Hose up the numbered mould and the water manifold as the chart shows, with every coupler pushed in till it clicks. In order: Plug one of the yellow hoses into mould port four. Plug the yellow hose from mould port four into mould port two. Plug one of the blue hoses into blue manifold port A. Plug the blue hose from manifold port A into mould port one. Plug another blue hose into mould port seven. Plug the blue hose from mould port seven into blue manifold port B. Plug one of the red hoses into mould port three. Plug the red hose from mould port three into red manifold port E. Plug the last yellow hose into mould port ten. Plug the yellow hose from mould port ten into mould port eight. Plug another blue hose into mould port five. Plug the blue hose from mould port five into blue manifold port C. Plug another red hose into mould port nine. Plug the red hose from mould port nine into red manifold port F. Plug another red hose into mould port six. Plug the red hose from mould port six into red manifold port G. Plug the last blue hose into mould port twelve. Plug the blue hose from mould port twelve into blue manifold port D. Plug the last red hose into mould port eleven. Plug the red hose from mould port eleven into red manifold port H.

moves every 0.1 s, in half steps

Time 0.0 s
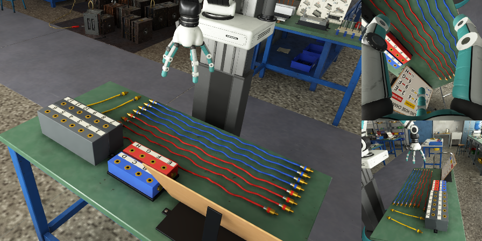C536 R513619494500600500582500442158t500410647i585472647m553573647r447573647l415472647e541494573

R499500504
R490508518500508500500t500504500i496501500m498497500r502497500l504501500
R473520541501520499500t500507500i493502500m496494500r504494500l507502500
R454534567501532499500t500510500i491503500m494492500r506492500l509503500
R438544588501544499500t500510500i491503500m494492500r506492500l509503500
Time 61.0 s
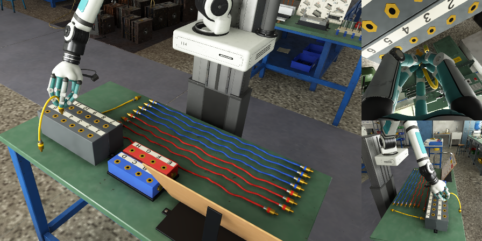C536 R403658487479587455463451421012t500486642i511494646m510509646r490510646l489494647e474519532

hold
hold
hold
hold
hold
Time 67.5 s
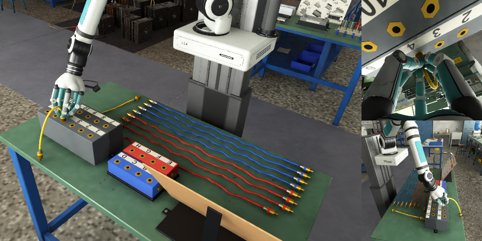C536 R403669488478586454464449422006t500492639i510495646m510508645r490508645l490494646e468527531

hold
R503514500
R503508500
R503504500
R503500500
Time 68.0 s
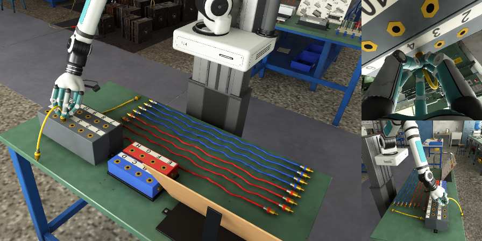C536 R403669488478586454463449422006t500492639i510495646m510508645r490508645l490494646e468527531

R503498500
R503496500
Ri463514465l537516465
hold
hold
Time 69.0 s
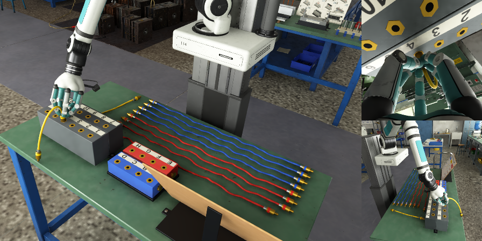C536 R403669487478586454463449422006t500492639i510494646m510506645r489506645l490494646e468527531

hold
hold
Rm475472467r525473468
Rt500509494i470512474m479478475r521478476l530513473
Rt500497502i489506490m491493491r509493491l511507490
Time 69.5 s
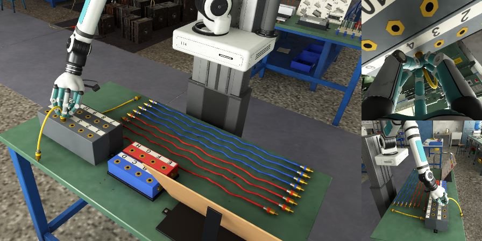C536 R403669487478586454463449422006t500492639i510494646m510506645r489506645l489494646e468527531

Rt500487506i508500499m502509500r498509500l492500499
Rt500485507i512498501m505513502r495512502l488499501
Ri514498502m505514503r495514503l487499502
Ri509498502m503511502r498511502l491499501
Ri503499500m500504500r501504500l497499500
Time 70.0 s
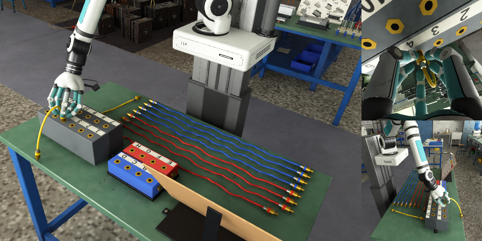C536 R403668487478586454463449422032t500477647i523493647m515519647r484519647l477493647e468526531

Rm499500500r502500500l501500500
Ri499500500l501500500
hold
hold
hold
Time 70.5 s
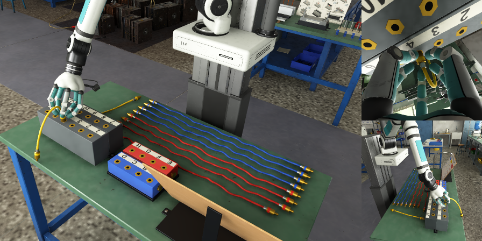C536 R403668487478586454463449422031t500477647i523492647m514520647r486519647l477493646e468526531

hold
R503500503
R504502504
hold
R504500501
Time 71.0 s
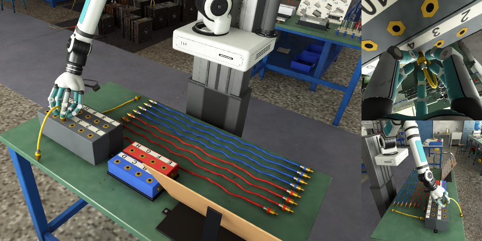C536 R403669488478586454463449422031t500477647i523492647m514519647r486519647l477493646e468526532

hold
hold
hold
R504468501t500499500i501500500r499501500l499499500
R504438501501500499500t500495500i504499500m503503500r497504500l496498500
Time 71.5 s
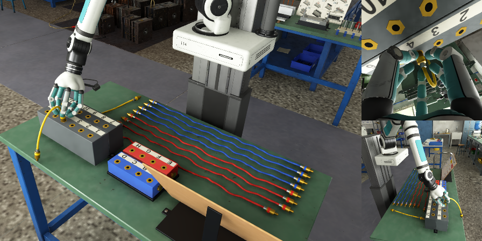C536 R403666488478586454463449422032t500476647i523492647m514519647r486519647l477493646e469525532

R506436506507500496500t500495500i505499500m503504500l495498500
R507450507513500493500t500496500i504499500
R506454509516500493500
R506454509517500492500r499501500
R507456507520504489500
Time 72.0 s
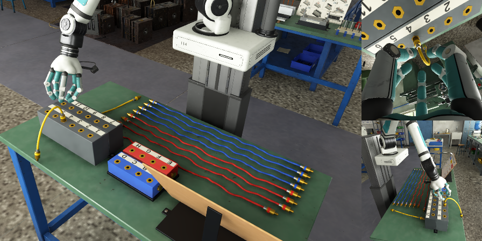C536 R404651489483592464461460417041t500471647i527491647m517523647r483523647l473491646e478515532

R506460506523510486500
R506464503524512485500
R497472489519526485500
R489486469513546485500
R485496453510560485500
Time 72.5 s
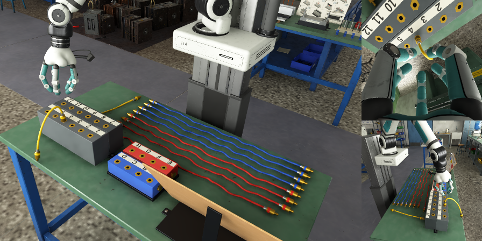C536 R403643487491598483439482423042t500471647i527491647m517523647r483523647l472491646e481513527

R482500445507568487500
R481504440504574490500
R481510438503578492500
R481512438503578494500
R481518440503582494500
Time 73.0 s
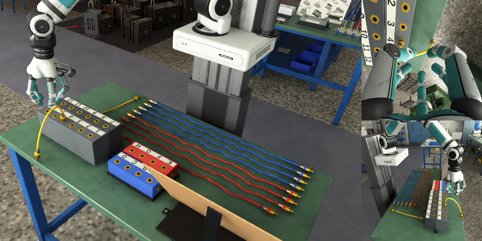C536 R398645471493600494403492479042t500471647i527491647m517523647r483523647l472491646e477523516

R482524442503586497500
R484532446504586499500
R485540453504588499500
R486546457503588500500
R488548462504588504500
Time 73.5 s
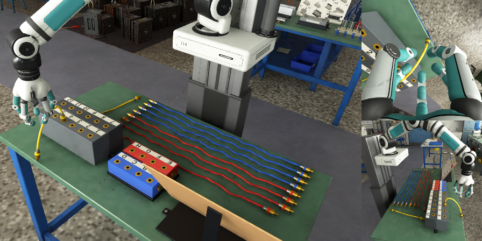C536 R392655457495600504417494556042t500471647i527491647m517523647r483523647l472491646e471541505

R491550465506588506500
R492554469504586507500
R496560479504586507500
R500566492504586510500
R503570500504566510500
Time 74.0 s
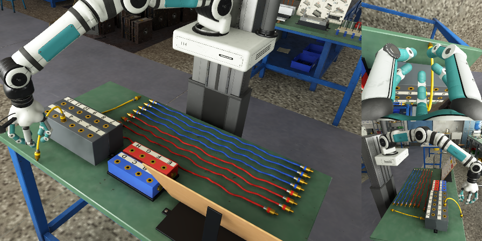C536 R390670449496599513485486598042t500471647i527491647m517523647r483523647l472491646e468564498

R506568503503534506500
R507548504500514503500
R506520506499504501500
R504500504
hold
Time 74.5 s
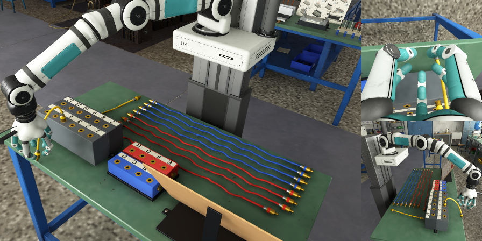C536 R390681449496599515501485599042t500471647i527491647m517523647r483523647l472491646e468574497

hold
R503500506507490504500
R499504504515474510500
R499506504521466513500
R497504506524466513500
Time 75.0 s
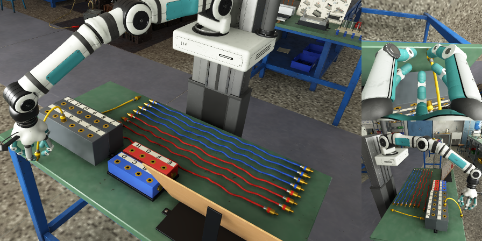C536 R388682449486596525485473595042t500471647i527491647m517523647r483523647l472491646e470577495

R500502506520476509500
hold
R506498506501498501500
hold
hold
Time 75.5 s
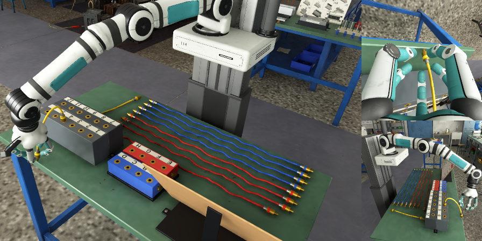C536 R387682449481594530478466592042t500471647i527491647m517523647r483523647l472491646e471581493

R503498511491510503500
R497500517479524501500
R491502520469538500500
R488504522465546498500
R490508524469542497500
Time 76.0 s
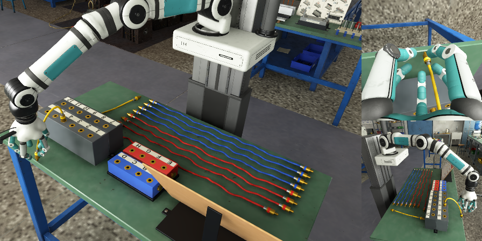C536 R384684452487598512507488599042t500471647i527491647m517523647r483523647l472491646e467573498

R494512525476530495500
R500516528486518497500
R504520530
R507522530
R505522526
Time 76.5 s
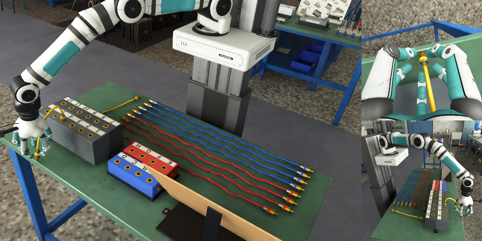C536 R384689459490599505518496598042t500471647i527491647m517523647r483523647l472491646e464571503

R503522517
R504524510
R504516504
R503504503
R504500504
hold
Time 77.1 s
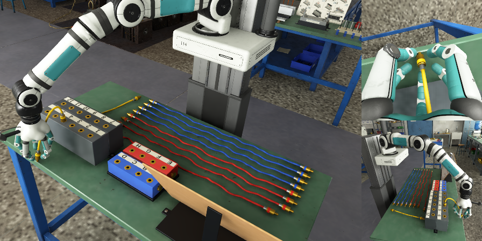C536 R384693460490599505518496598042t500471647i527491647m517523647r483523647l472491646e463574503

hold
R504500504
R504504504
R504506504
R506506506
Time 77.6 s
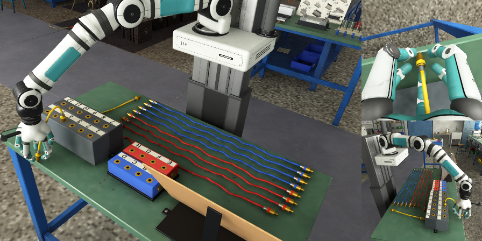C536 R384695460490599506518496598042t500471647i527491647m517523647r483523647l472491646e463575503

hold
hold
hold
R504500501t500501500i499500500m500499500
Rt500504500i496501500m498497500r502497500l503501500
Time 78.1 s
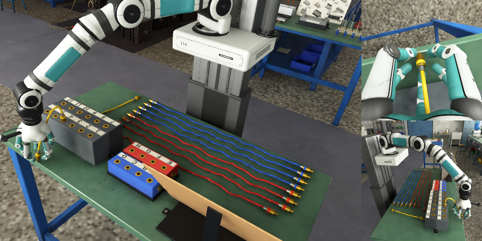C536 R384695461490599506518496598041t500472647i527491647m517523647r483523647l472491646e463575503

Rt500505500i495501500m497496500r503496500l504502500
Rt500505500i495502500m497496500r503496500l504502500
Rt500505500i495502500m497496500r503496500l505502500
Rt500505500i495502500m497495500r503496500l505501500
Rt500505500i495502500m497495500r503496500l505501500
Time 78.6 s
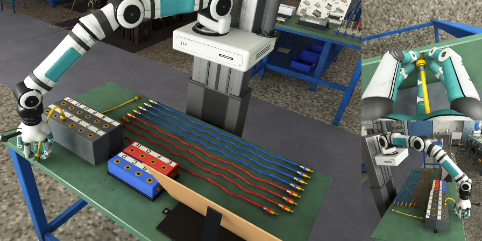C536 R384695461490599505518496598026t500480647i520494647m513517647r487518647l479493647e463575503

Rt500505500i495502500m496495500r503496500l505501500
Rt500505500i494502500m496495500r503495500l505502500
Rt500505500i494501500m496495500r503495500l505502500
Rt500502500i494502500m496495500r504495500l505502500
Rt500500499i494502499m499499499r501499499l501500499
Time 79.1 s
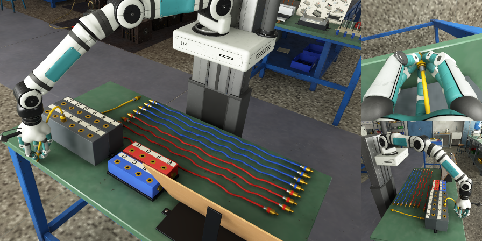C536 R384695461490599505518496598016t500484648i513496648m509512648r490514648l484495648e463575503

Rt500505498i495502498m496495497r504495497l505502498
Rt500510496i489503493m492490493r508490493l511504494
Rt500513495i485505491m490486491r510486491l516505492
Rt500510495i488504492m492489492r509488492l513504493
hold
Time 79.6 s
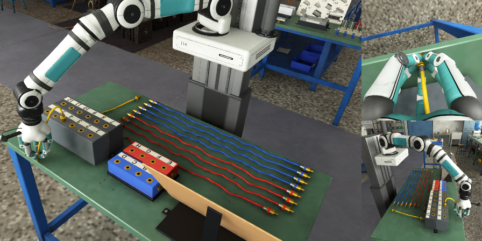C536 R384695461490599505518496598013t500486647i512496647m508511647r491513647l485495647e463575503

Rm492489493
Rt500510495i488504493l513504493
Rm491488493
Ri487504492m491488492r509487492
R506492503500496500500t500511494l514504492
R511468506501480501500i486504492m490487491
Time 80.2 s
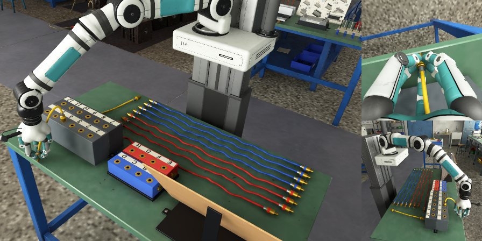C536 R384695461491599506517496599013t500486647i512496647m508511648r491513647l485495647e463574503

R515444507503464503500
R518428507506456503500r509486491l515505492
R518424507507454502500t500512494i485505491m490486490r510486491l516505491
R518424507507452502500t500513493i484505490m489485489r511485490l517505490
R520424509507452502500
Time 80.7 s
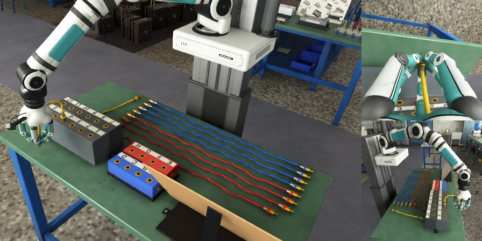C536 R388677462486599506477491597013t500486647i512496647m508510647r491513647l485495647e467553504

R521424507508452500500
R523426506508452500500
R532438510510448502500
R544448513513444502500
R558470516514446500500
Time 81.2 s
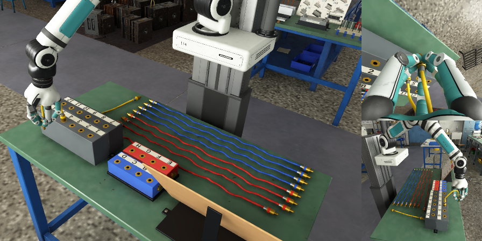C536 R395660464481598505435484574013t500486647i512496647m509510647r492513647l485495647e475533507

R562492521514450500500
R563500522511452500500
R565502521511454500500
R566504522511454500500
R563504522513454499500
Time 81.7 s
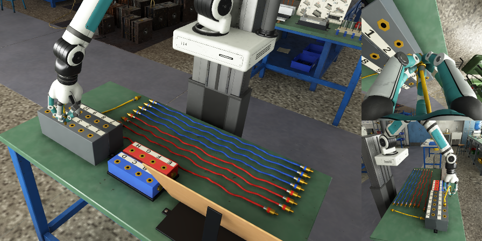C536 R412659469477597506410477536013t500486647i512496647m509510647r492513647l485495647e483522508

R559502521513456499500
R552502519511462500500
R531500512506478500500
R511500506
hold
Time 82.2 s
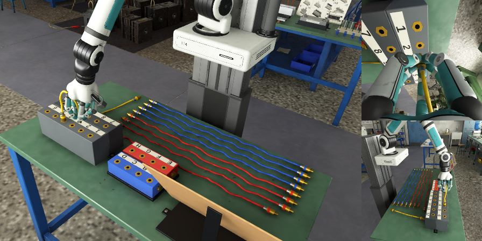C536 R423660473476597507403475508013t500486647i512496647m509510647r492513647l485495647e487517509

hold
hold
hold
R500498503
R500498503500500503500
hold
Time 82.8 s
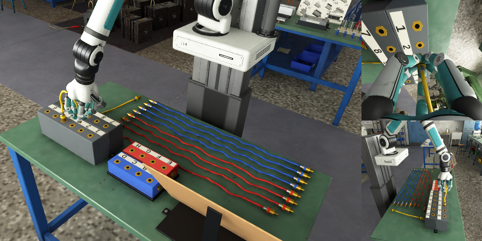C536 R422660473475597508404475508013t500486647i512496647m509510647r492513647l485495647e488517509

R500500503
hold
hold
hold
R501510501499500499500
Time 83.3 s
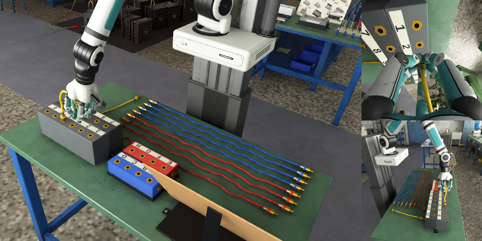C536 R422660473475597507404474508013t500486647i512496647m509510647r492513647l485495647e487518509

R501520501497500497500
R501524501496500496500
R500522500496500496500
R500518500
R501516501
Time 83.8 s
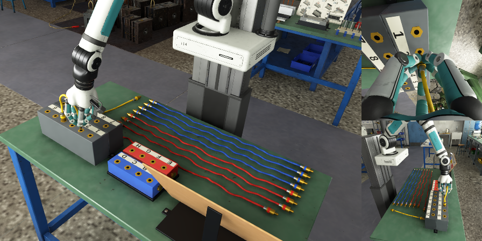C536 R422666472478597505403478509013t500486647i512496647m509510647r492513647l485495647e484521508

R503512503
R503510503
R503510503
R503512503
hold
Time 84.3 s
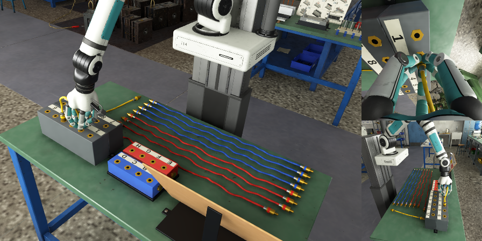C536 R422669472478597505403478509013t500486647i512496647m509510647r492513647l485495647e483523507

R503504503
hold
hold
R501504504497500497500t500520487i474509481m482478480r515477481l526508482
R500504503497500494500t500529479i464512468m476469467r522468468l537511469
R500508503t500530477i462513464m475467464r523466465l538512466
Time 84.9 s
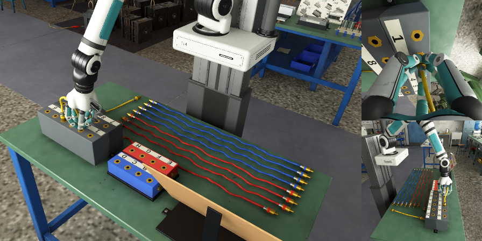C536 R422669472480598504402480509011t500487647i511496647m509510647r493513647l486496646e483523507

R501512504499500499500
R501514504m475468464
R501518504l538510467
R501522504
R501524504
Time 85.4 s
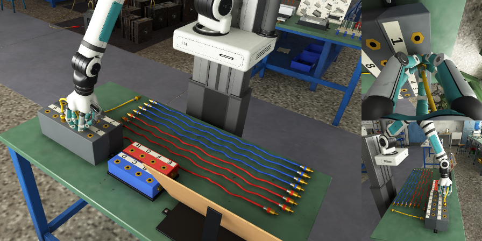C536 R422671472480598504402480509011t500487646i511496646m509510647r493513647l486496646e482525507

R501520504
hold
hold
R501512504
R501506504
R501502504
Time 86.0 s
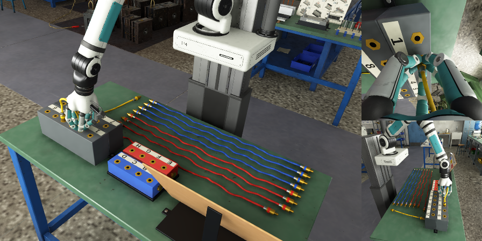C536 R422671472480598504402480509011t500487646i511496646m509510647r493513647l486496646e482525507

R501500504l538511466
R501496504
hold
hold
Rt500516491i478507485m485481485r513480486l521506486
Rt500501500i499500500m500499500r500499500l501500500
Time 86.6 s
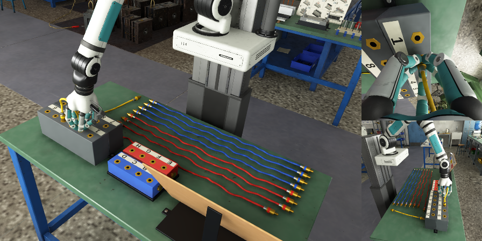C536 R422671472480598503402480509012t500487647i512496647m509510647r493513647l486496646e482525507

Rt500499500i501500500m500501500r500501500l499500500
hold
Rt500500499i500500499m499500499r500500499l500500499
R501498501t500500499m500500499l500500499
Rt500496499i503499499m502504499r497503499l496499499
Rt500491499i509497499m504508499r494506499l491497500
Ri509497499m504508499r493505499l492497500
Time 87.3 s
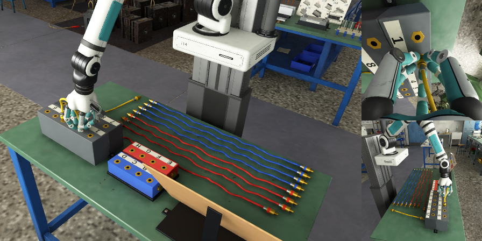C536 R422670472480598503402480509026t500479646i518494646m513516647r489518646l479494646e482524507

Rt500496500i506498500m502505500r496502500l496498501
Rl500499500
hold
Rl501500500
Rm500499500
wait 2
R501474504t500496500i504499500m502503500r498503500l496499500
R503446503499500499500t500494500i505499500m503505500r497504500l495499500
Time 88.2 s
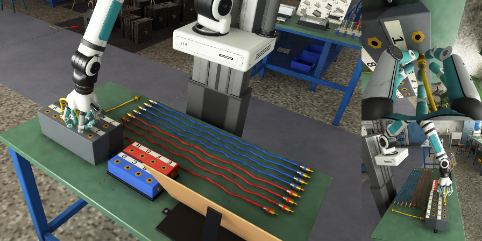C536 R422669472480598504402480509032t500476646i523492646m514519647r486520646l477492647e483523508

R510420502499500496500
R517408503499500490500
R521402502499500484500
R521408502496500482500
R496436501497500486500
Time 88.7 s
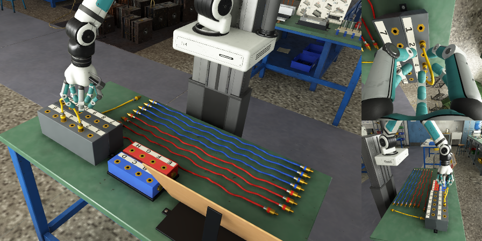C536 R426645472490599501401490509042t500471646i527491646m517524647r483523646l473491647e492510516

R470466504
R473490504
hold
hold
R501498501
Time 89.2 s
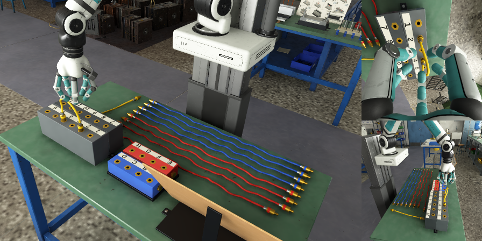C536 R422640472493600501401493510042t500471646i527491646m517524647r483523646l473491647e491510517

B499500500
B491500500
B478501500
B463502500
B451503500
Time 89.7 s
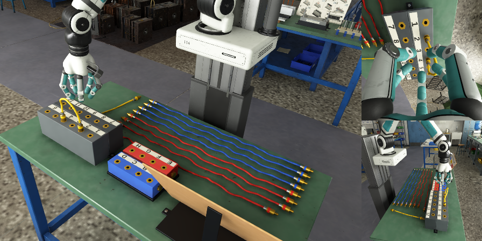C536 R427641479493600501401493509042t500471646i527491646m517524647r483523646l473491647e497509524

B445503500
B445503500
B451503500
B462502500
B477501500
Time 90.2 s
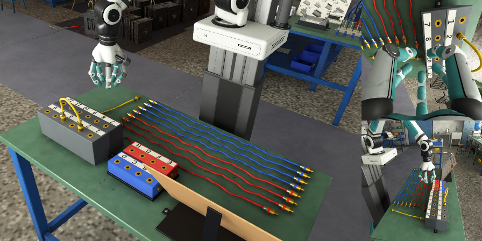C536 R444640501493600501401493510042t500471646i527491646m517524647r483523646l473491647e513510545

hold
hold
hold
hold
hold
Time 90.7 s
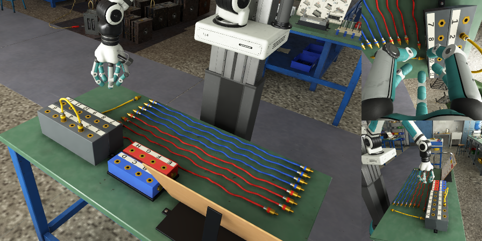C536 R445640502493600501401493509042t500471646i527491646m517524647r483523646l473491647e514510547

hold
hold
R531508492499502499500
R565516478499506499500
R597524467499508499500
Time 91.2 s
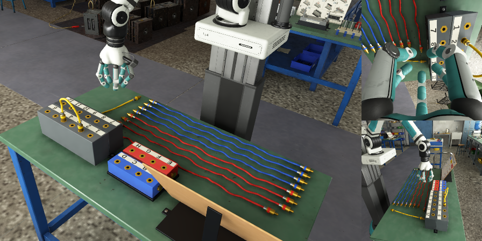C536 R452642499494600501401493512042t500471646i527491646m517524647r483523646l473491647e517509546

R617530459497510497500
R629534455496512496500
R634534454497512494500
R635534452497512494500
R635534452497512494500
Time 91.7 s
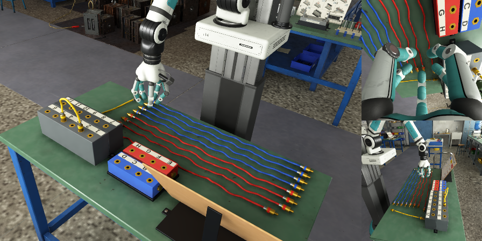C536 R486651486496600499403497522042t500471646i527491646m517524647r483523646l473491647e528507537

R634534454497512494500
R634536454497512494500
R634536454497512494500
R634534454496512496500
R634534454497512494500
